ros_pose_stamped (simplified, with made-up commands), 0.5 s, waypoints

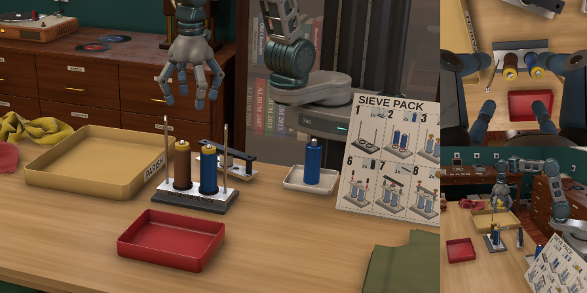R 586 -161 266, -1 0 -100, 61 80 0, 91, tips 0 -55 157, 55 0 158, 0 55 157, -54 0 158. Base. Camera 1859 668 777, -79 -46 -39, -51 86 1
pose: {position: {x: 0.5856, y: -0.1610, z: 0.2658}, orientation: {x: -0.320, y: -0.947, z: -0.001, w: 0.003}}
gripper: {position: 0.0907}
thumb: {thumb_x: 0.0000, thumb_y: -0.0546, thumb_z: 0.1572}
index: {index_x: 0.0550, index_y: 0.0000, index_z: 0.1577}
middle: {middle_x: 0.0000, middle_y: 0.0551, middle_z: 0.1569}
ring: {ring_x: -0.0542, ring_y: 0.0000, ring_z: 0.1578}
base: {forward: 0.0000, left: 0.0000, turn_left: 0.000}

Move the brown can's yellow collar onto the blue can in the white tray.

pose: {position: {x: 0.6237, y: -0.1655, z: 0.2484}, orientation: {x: -0.294, y: -0.956, z: 0.000, w: 0.001}}
gripper: {position: 0.0908}
index: {index_x: 0.0548, index_y: 0.0000, index_z: 0.1573}
ring: {ring_x: -0.0545, ring_y: 0.0000, ring_z: 0.1573}
